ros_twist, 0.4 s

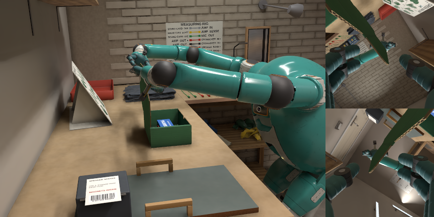R 641 -149 265, 10 97 -23, -78 -7 -62, 54, tips 0 -37 145, 12 33 147, -12 33 146. L 643 141 266, 11 -97 -22, 79 -5 61, 55, tips 0 36 145, 12 -35 146, -12 -35 146. Base. Camera 749 1202 455, -14 -95 -27, -99 16 -3

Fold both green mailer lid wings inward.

right_twist: {linear: {x: 0.007, y: 0.088, z: -0.023}, angular: {x: 0.02, y: -0.02, z: 0.02}}
right_gripper: {position: 0.055}
right_thumb: {thumb_x: 0.000, thumb_y: -0.008, thumb_z: 0.002}
right_index: {index_x: 0.000, index_y: 0.014, index_z: 0.002}
right_middle: {middle_x: 0.000, middle_y: 0.012, middle_z: 0.002}
left_twist: {linear: {x: 0.004, y: -0.092, z: -0.023}, angular: {x: 0.00, y: 0.00, z: 0.02}}
left_gripper: {position: 0.055}
left_thumb: {thumb_x: 0.000, thumb_y: 0.000, thumb_z: 0.000}
left_index: {index_x: 0.000, index_y: 0.000, index_z: 0.000}
left_middle: {middle_x: 0.000, middle_y: 0.000, middle_z: 0.000}
cmd_vel: {linear: {x: 0.000, y: 0.000}, angular: {z: 0.000}}
